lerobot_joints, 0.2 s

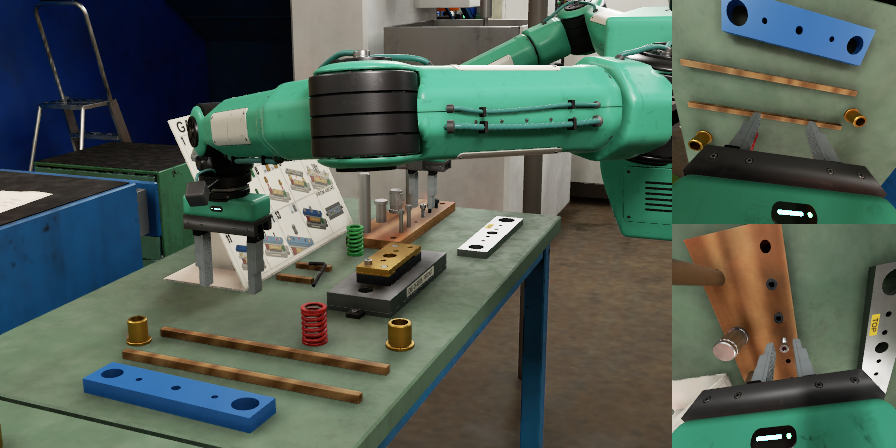R joints 104 56 -125 95 -83 67 -55, 598 -391 53, 0 0 -100, -100 0 0, 26. L joints 99 59 -107 99 -87 80 -51, 596 370 121, 1 0 -100, 100 0 1, 68. Torso joints 650. Base. Camera -46 1349 513, 42 -87 -26, -90 -43 -3
{"right_j1.pos": 104.4, "right_j2.pos": 55.6, "right_j3.pos": -125.0, "right_j4.pos": 94.9, "right_j5.pos": -83.4, "right_j6.pos": 66.5, "right_j7.pos": -54.6, "right_grip.pos": 24, "left_j1.pos": 99.4, "left_j2.pos": 58.8, "left_j3.pos": -106.9, "left_j4.pos": 98.5, "left_j5.pos": -87.1, "left_j6.pos": 80.2, "left_j7.pos": -51.3, "left_grip.pos": 61, "t1.pos": 650.2, "forward.pos": 0.0, "left.pos": 0.0, "turn_left.pos": 0.0}

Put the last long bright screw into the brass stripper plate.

{"right_j1.pos": 104.4, "right_j2.pos": 55.6, "right_j3.pos": -125.0, "right_j4.pos": 94.8, "right_j5.pos": -83.4, "right_j6.pos": 66.6, "right_j7.pos": -54.6, "right_grip.pos": 24, "left_j1.pos": 99.4, "left_j2.pos": 58.8, "left_j3.pos": -106.9, "left_j4.pos": 98.5, "left_j5.pos": -87.1, "left_j6.pos": 80.2, "left_j7.pos": -51.3, "left_grip.pos": 61, "t1.pos": 650.2, "forward.pos": -0.1, "left.pos": 0.0, "turn_left.pos": 0.0}
